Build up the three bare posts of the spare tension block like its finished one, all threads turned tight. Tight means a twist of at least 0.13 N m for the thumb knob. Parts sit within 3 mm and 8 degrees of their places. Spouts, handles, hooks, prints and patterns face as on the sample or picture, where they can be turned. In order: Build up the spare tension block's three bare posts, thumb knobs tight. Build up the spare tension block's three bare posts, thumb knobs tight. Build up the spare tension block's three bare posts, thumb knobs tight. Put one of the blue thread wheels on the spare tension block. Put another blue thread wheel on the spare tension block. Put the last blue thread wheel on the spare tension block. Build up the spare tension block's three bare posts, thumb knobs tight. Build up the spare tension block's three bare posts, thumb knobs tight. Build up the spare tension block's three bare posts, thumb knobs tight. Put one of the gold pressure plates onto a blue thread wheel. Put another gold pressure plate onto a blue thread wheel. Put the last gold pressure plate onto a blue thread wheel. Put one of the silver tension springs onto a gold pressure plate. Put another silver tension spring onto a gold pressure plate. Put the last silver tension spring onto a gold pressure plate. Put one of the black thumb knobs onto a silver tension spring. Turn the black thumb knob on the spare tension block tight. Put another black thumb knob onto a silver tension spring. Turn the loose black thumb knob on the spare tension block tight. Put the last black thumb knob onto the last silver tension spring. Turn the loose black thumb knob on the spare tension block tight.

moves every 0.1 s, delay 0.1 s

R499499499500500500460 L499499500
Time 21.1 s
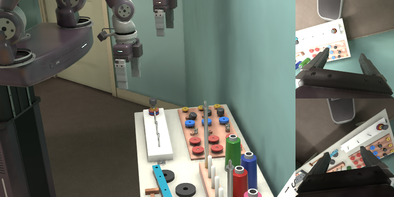C524 R476635584501600500536500593094e440519578 L507620660500600500537500593094e461509659

R498500494500500500460
R496500486500500500473
R493500473 L498499499
R490501459
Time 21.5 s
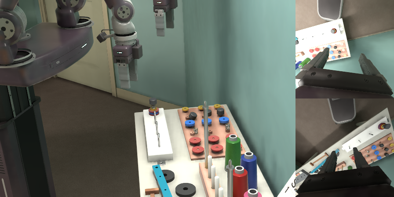C524 R476635580501600500535500594052e440519576 L508620660499600500537500593094e461509659

R489501451
R489501449
R489501449
R489501449499501500500
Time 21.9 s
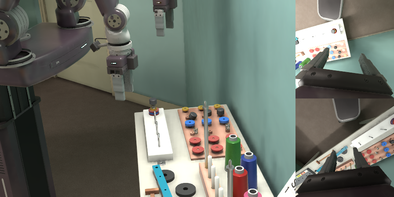C524 R473636559501600501536499593052e439518565 L507620660500600500537500593094e461509659

R490501449
R490501449
R490501449
R490501450499500500500
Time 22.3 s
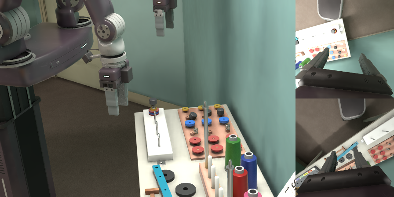C524 R470637539501600501536499593052e437519551 L507620660500600500537500593094e461509659

R491501458
R493500469
R495500482
R498499493
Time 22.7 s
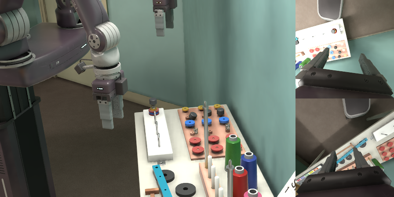C524 R467638520501600501536499593052e435522541 L507620660500600500537500593094e461509659

hold
hold
hold
hold
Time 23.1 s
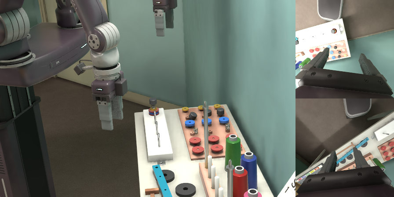C524 R467638519500600500536500593052e435522540 L507620660500600500537500593094e461509659

hold
R498499501
hold
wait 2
B501502505
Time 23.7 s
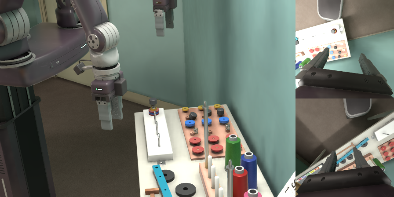C524 R466638519500600500536500593052e435522540 L507620660500600500537500593094e461509659

B505509516
B509518531
B512525546
B515532558
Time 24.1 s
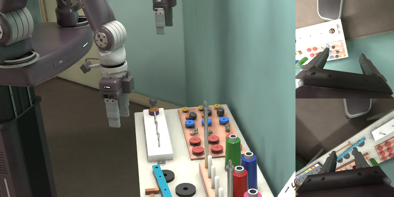C524 R474638524501600500532500595052e442522545 L507619667500600500532500595094e462509665

B517536566
B518538569
B518538569
B517536565
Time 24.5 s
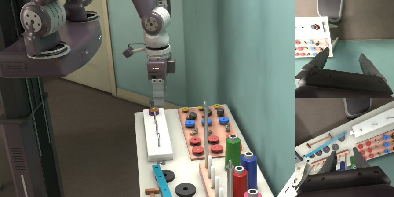C524 R503638554500600500513500599052e467522568 L509620701499600500513500599094e464509689

B514531557
B511525545
B508517531
B504508516
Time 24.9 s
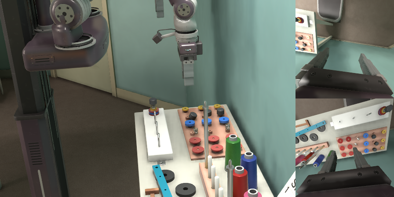C524 R523637586500600499496501600052e485522592 L503620731500600499496501600094e461509710

hold
hold
hold
hold
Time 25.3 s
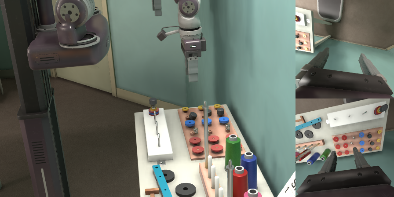C524 R525638589500600500493500600052e488522595 L501620734500600500493500600094e460509714

hold
hold
hold
hold
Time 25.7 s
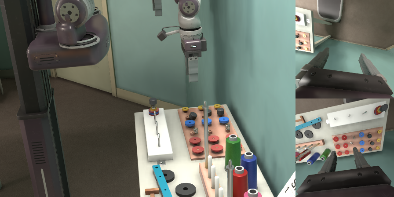C524 R525638590500600500493500600052e488522596 L502620735500600500493500600094e460509714

hold
R499501500 L499501500
R499505500e500507500 L499506500e501507500
R499511500e500513500 L499511500e500513500
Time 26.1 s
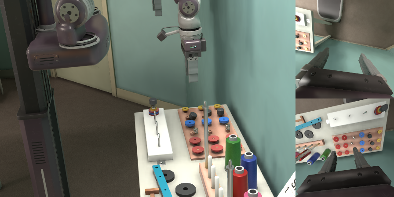C524 R525638590501600500493500600052e488522596 L502620734500600500493500600094e461509714

R499516500e500518500 L499516500e499518500
R499521500e501521500 L499520500e501521500
R499525500e503524500 L499525500e503523501
R499524500e503524500 L499524500e503523501
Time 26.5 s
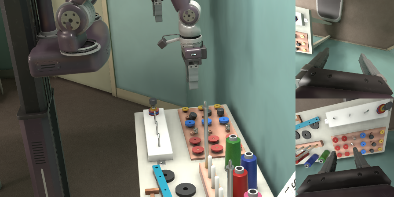C524 R525645590500600500493500600052e488529596 L502628734500600500493500600094e461517714

R499522500e501522500 L499522500e502522501
R499519500e500520500 L499519500e500520500
R499518500e500520500 L499518500e500520500
R499520500e500521500 L499519500e500520500
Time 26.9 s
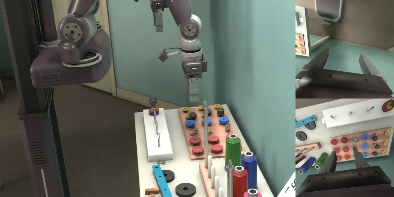C524 R525656590500600500493500600052e489539595 L502638734500600500493500600094e461526714

R499521500e501521500 L499521500e501521500
R499519500e500520500 L499519500e500520500
R499518500e500520500 L499518500e500520500
R499517499e499519500 L499518499e499520499
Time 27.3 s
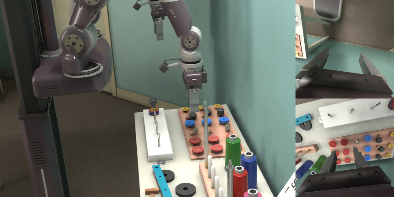C524 R525665590500600500493500600052e489548595 L502647734500600500493500600094e462535714

R499520499e500521500 L499520499e500521500
R499520500e500521500 L499520500e500521500
R499520500e500521500 L499520500e500521500
R499520500e500521500 L499520500e500521500
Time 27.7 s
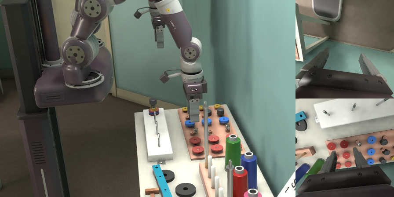C524 R525673590500600500493500600052e489557595 L502656734500600500493500600094e461544714

R499519500e500521500 L499519500e500521500
R499519500e500520500 L499519500e500520500
R499517500e499519500 L499517500e499519499
R499512500e497516501 L499512500e497517498
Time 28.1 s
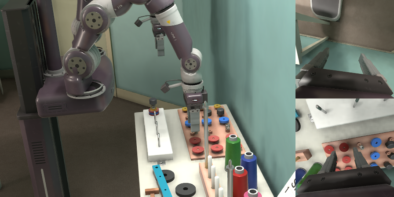C524 R525682590500600500493500600052e489566595 L502665734500600500493500600094e461553714

R499506500e497509501 L499506500e497510499
hold
hold
hold
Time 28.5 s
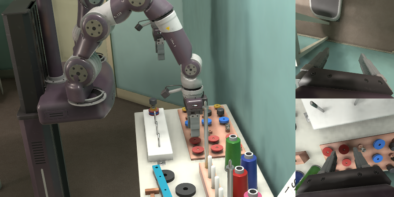C524 R525686590501600500493500600052e487570596 L502668734500600500493500600094e460558714

hold
hold
R500506499
R500512498
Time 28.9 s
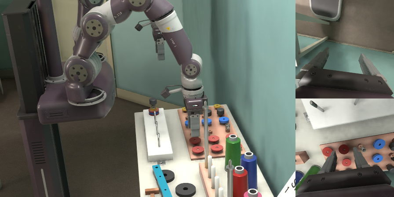C524 R525686590500600500493500600052e488570596 L502669734500600500493500600094e460558714

R500514498500501500500
R501512498
R501510499
R500508499
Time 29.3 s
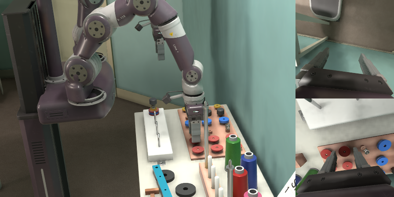C524 R526692589500600500494500600052e491574595 L502669734500600500493500600094e460558714

R499506500
R499503500
R499501500
hold
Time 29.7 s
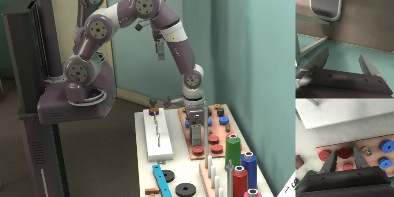C524 R526694589500600500494500600052e493576594 L502669734500600500493500600094e460558714

R499499500500500500484
R499499500
hold
hold
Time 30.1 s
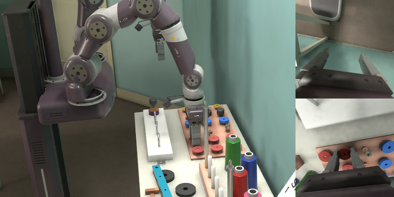C524 R526695589500600500494500600036e493576594 L502669734500600500493500600094e460558714

hold
hold
R498491501
R495482504
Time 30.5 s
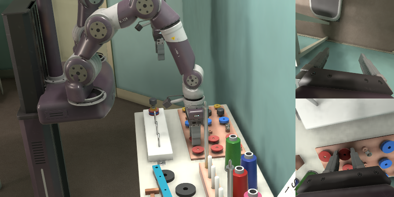C524 R526695589500600500494500600036e493576594 L502669734500600500493500600094e460558714

R485475514
R476473524
R469475531
R466479533
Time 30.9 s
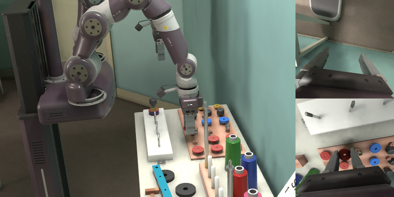C524 R520685594501600500494501600036e484568598 L502669734500600500493500600094e460558714

R465484534
R464487535
R464491535
R465495534
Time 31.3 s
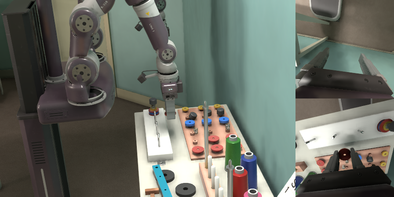C524 R505678609501600499494501600036e471559607 L502669734500600500493500600094e460558714

R473502526
R483507515
R493506507
R497502502
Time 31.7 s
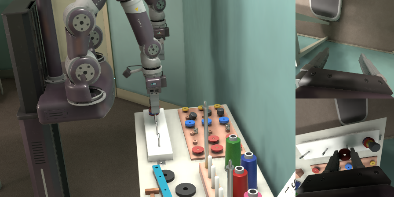C524 R493678620501600499494501600036e465557612 L501669735500600500493500600094e460558714

hold
R499499500500500500500
hold
hold
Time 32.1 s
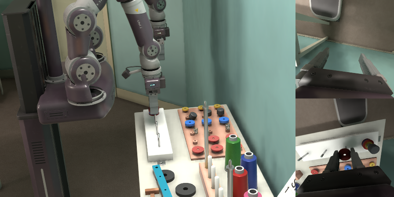C524 R493679620501600500494500600036e465558612 L502669734500600500493500600094e460558714

R500502500
R500504501
R500504502
R501503502
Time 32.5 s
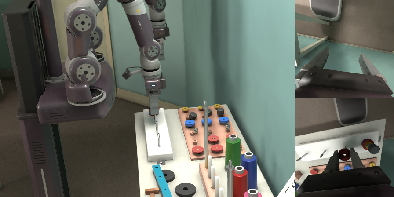C524 R493680621500600500494500600036e466558613 L502669734500600500493500600094e460558714

R501503501
R500503500
R499504499
R499508499
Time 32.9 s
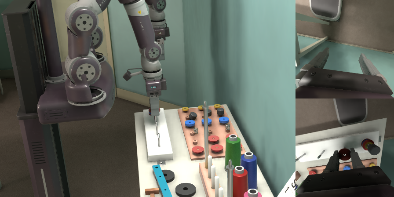C524 R493681622500600500494500600036e468559614 L502669734500600500493500600094e460558714

R499515499
R499521500
R499520500
R499514499500500500513
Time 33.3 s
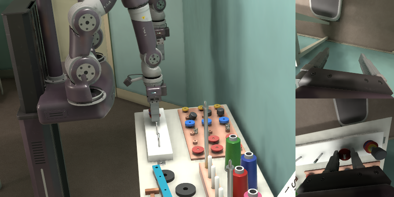C524 R493688622500600500494500600036e474564616 L502669734500600500493500600094e460558714

R498507499
hold
hold
hold
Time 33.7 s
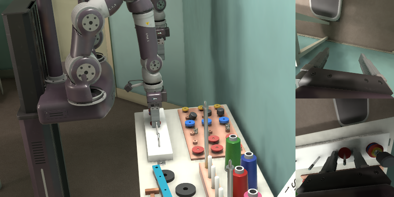C524 R493692621500600500494500600049e478567617 L502669734500600500493500600094e460558714

hold
R500490500
R501480498
R503469493
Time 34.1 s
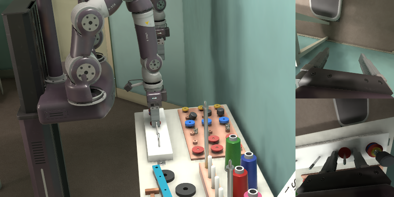C524 R493690622500600500494500600049e476566616 L502669734500600500493500600094e460558714

R507462486500500500503
R515467476
R522478466
R526490460
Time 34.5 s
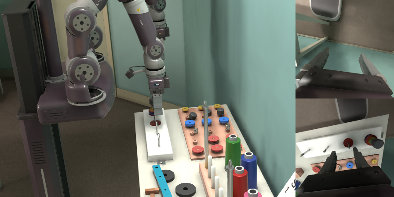C524 R497676616501600500494500600052e466557609 L501669735500600500493500600094e460558714

R527499458500500500500
R526506457
R526511458
R526514459
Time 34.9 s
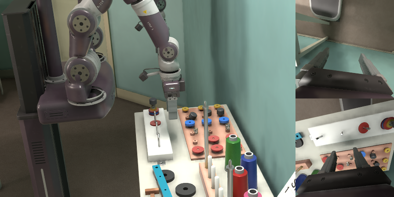C524 R510675598500600501494499600052e472559601 L502669734500600500493500600094e460558714

R525517459
R524521460
R522522464
R516519473
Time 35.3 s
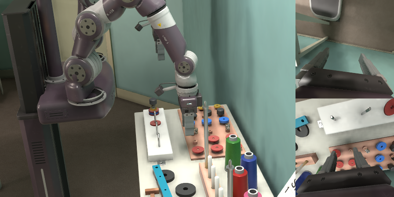C524 R520681583500600501494499600052e483568591 L502669734500600500493500600094e460558714

R510515484
R504509493
hold
hold
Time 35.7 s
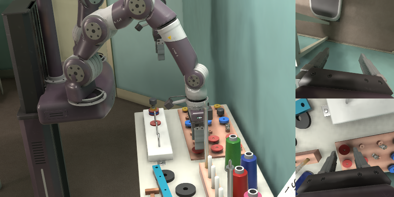C524 R527689573500600500494500600052e489574586 L502669734500600500493500600094e460558714

R499499500
R499501500
R499507500
R499513499
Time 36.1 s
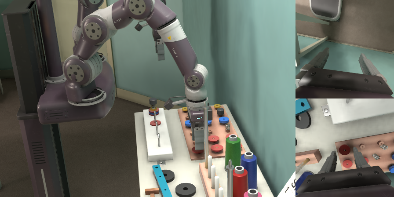C524 R527689573500600500494500600052e489574586 L502669734500600500493500600094e460558714

R499512499
R499508500
hold
R499500500
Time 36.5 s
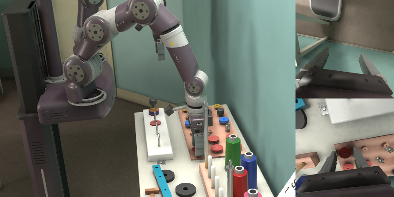C524 R527694573500600500494500600052e492578585 L502669734500600500493500600094e460558714

hold
R499499500500500500484
hold
hold
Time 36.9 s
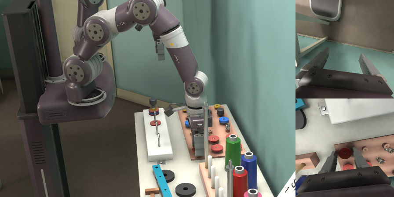C524 R527694573500600500494500600039e492578585 L502669734500600500493500600094e460558714

hold
hold
hold
R499492501
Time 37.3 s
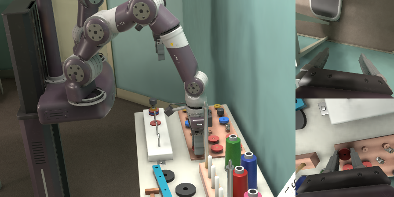C524 R527694573500600500494500600036e492578585 L502669734500600500493500600094e460558714

R496483503
R486475512
R477472521
R470474527
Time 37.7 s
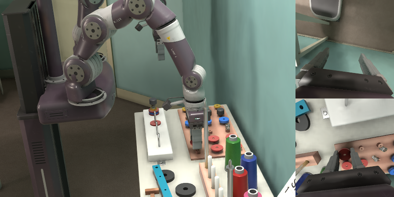C524 R524688575500600500494500600036e488572587 L502669734500600500493500600094e460558714

R466479530
R465483531
R465486531
R464491532
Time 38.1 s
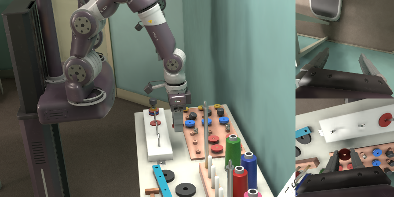C524 R510679587501600499494501600036e475562595 L502669734500600500493500600094e460558714

R465496531
R473501522
R483506513
R492506506
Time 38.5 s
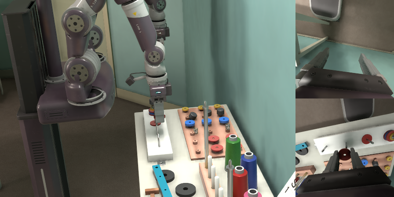C524 R496677599501600499494501600036e465557602 L501669735500600500493500600094e460558714

hold
hold
hold
R499503499
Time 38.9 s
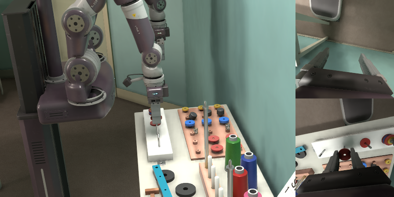C524 R495678601500600500494500600036e466558602 L502669734500600500493500600094e460558714

R499507498
R499506499
R499503500
R499504500
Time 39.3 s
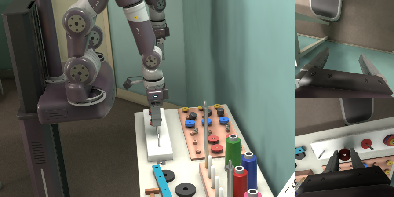C524 R494681600500600500494500600036e468559602 L502669734500600500493500600094e460558714

R499508499
R499515499
R500521500
R499520500
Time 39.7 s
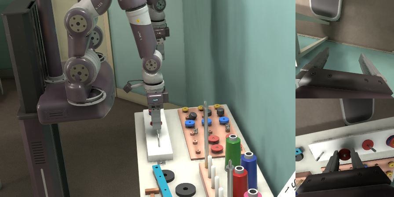C524 R494685600500600500494500600036e472562601 L502669734500600500493500600094e460558714

R499515500500500499513
R499507500
hold
hold
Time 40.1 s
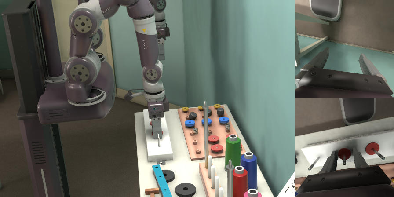C524 R494692600501600500494500600049e478567601 L502669734500600500493500600094e460558714

hold
hold
R499490499
R501478498
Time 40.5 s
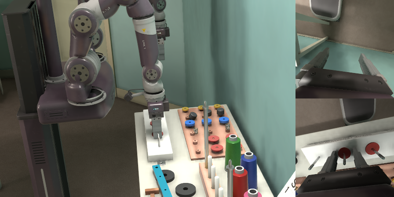C524 R494692600501600500494500600049e478566601 L502669734500600500493500600094e460558714

R509467494
R519462488500500501503
R532471481
R542484475
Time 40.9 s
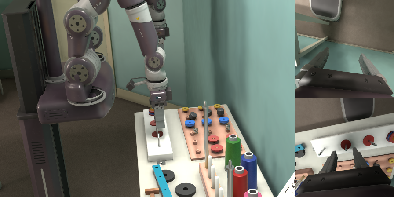C524 R499679598501600500494500600051e468559600 L501669734500600500493500600094e460558714

R546496472
R546504472
R545511473
R544515473
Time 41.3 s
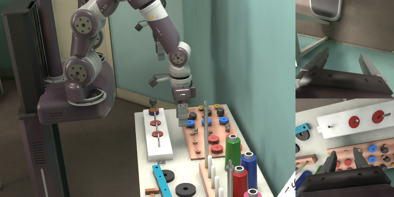C524 R516675589499600500494500600052e477563595 L502669734500600500493500600094e460558714

R543520474
R540522476
R529522482
R518518488499500498500
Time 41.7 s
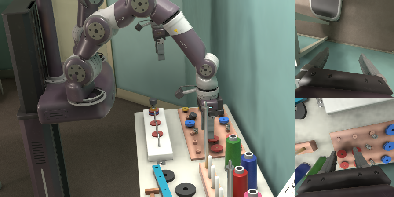C524 R537684577499600500494500600052e492575589 L502669734500600500493500600094e460558714

R508510495
hold
hold
hold
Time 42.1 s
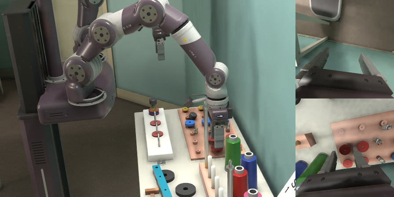C524 R542689574500600500494500600052e496580587 L502669734500600500493500600094e460558714

R499507500
R499514500
R499513500
R499508500
